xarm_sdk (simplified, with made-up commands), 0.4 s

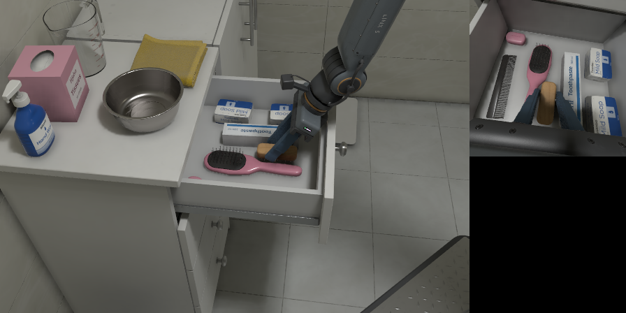R 574 297 36, 36 36 -86, 71 -70 0, 41. Camera -71 830 898, 57 -38 -73, -59 -81 -5
arm.set_servo_cartesian([574.2, 296.9, 36.2, -179.8, -30.7, 45.1])
arm.set_gripper_position(270)

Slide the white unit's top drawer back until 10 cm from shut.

arm.set_servo_cartesian([574.0, 296.6, 51.5, -179.8, -30.7, 45.1])
arm.set_gripper_position(265)
